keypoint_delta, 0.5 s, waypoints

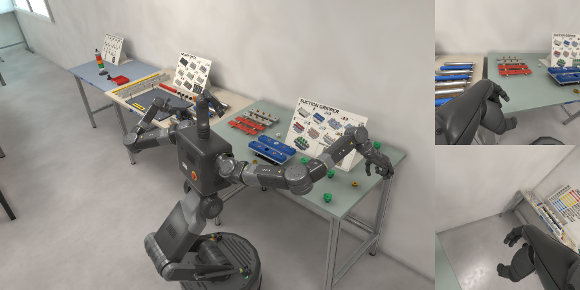R 578 993 1156, 0 100 0, 93 0 -37, 46, tips 15 16 124, 23 77 125, 6 78 126, -10 40 66, -22 39 60. L -294 1063 1881, 48 75 -45, -69 0 -73, 23, tips 15 -20 125, 15 -74 126, 7 -43 74, -10 -40 66, -22 -39 59. Base. Camera 2066, -6 55 83, 99 11 0

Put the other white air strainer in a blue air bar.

R500500500496500501504500498t500500500r500500499l500500500 L500500500465500462534499536t500529499i505471499m497458550r500500500l500500500 B500500500
